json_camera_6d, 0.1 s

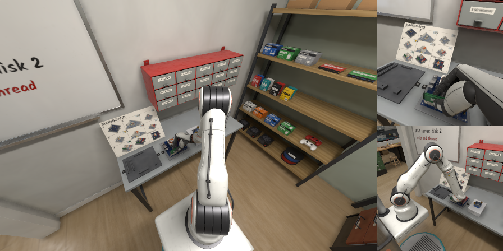R -103 181 987, -43 76 49, -53 -65 55, 4, tips 21 51 177, 33 75 179, 9 76 178, -14 60 79, -31 60 72. Base. Camera 881, 0 -72 -70
{"arm": {"position": [-0.103, 0.181, 0.987], "rotation": [-0.732, 0.024, -0.680, -0.531, -0.647, 0.548], "gripper": 0.004, "thumb": [0.021, 0.051, 0.177], "index": [0.033, 0.075, 0.179], "middle": [0.009, 0.076, 0.178], "ring": [-0.014, 0.060, 0.079], "little": [-0.031, 0.060, 0.072]}, "base": [0.000, 0.000, 0.000]}

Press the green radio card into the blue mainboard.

{"arm": {"position": [-0.103, 0.181, 0.987], "rotation": [-0.737, 0.013, -0.676, -0.523, -0.644, 0.558], "gripper": 0.000, "thumb": [0.023, 0.069, 0.171], "index": [0.031, 0.063, 0.175], "middle": [0.008, 0.069, 0.174], "ring": [-0.014, 0.060, 0.079], "little": [-0.031, 0.060, 0.072]}, "base": [0.000, 0.000, 0.000]}
